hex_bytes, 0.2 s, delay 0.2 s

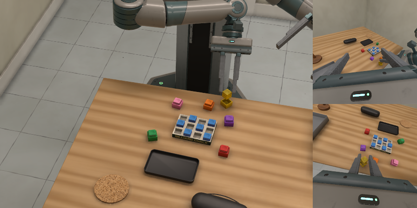R 219 1132 1241, -9 72 -69, -99 0 13, 30. L 401 961 1180, -76 43 -49, -61 -22 76, 128. Camera 1204, -1 69 72, 100 1 0

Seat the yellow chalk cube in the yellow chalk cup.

7FA802803800800800CC6802803804800800800000
